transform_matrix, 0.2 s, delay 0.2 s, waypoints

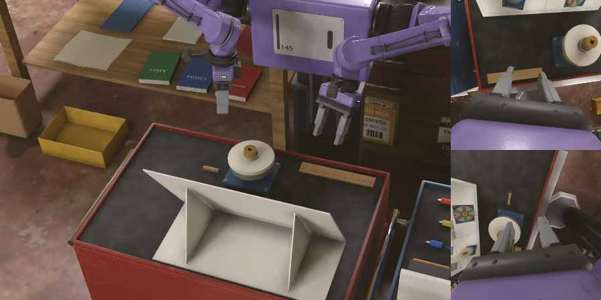R 407 -148 169, 12 -5 -99, -92 -39 -9, 50. L 418 134 133, 45 -15 -88, -31 -95 0, 50. Base. Camera 1761 471 1403, -66 -31 -69, -35 93 -8
right matrix: 0.379 -0.917 0.121 0.407 -0.921 -0.386 -0.045 -0.148 0.088 -0.094 -0.992 0.169; gripper: 0.050
left matrix: 0.841 -0.307 0.445 0.418 -0.270 -0.952 -0.146 0.134 0.469 0.003 -0.883 0.133; gripper: 0.050
base: 0.000 0.000 0.000

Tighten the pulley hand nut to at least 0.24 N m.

right matrix: 0.391 -0.913 0.121 0.404 -0.916 -0.399 -0.051 -0.154 0.095 -0.091 -0.991 0.170
left matrix: 0.841 -0.307 0.446 0.418 -0.270 -0.952 -0.146 0.134 0.469 0.002 -0.883 0.133
base: 0.000 0.000 0.001
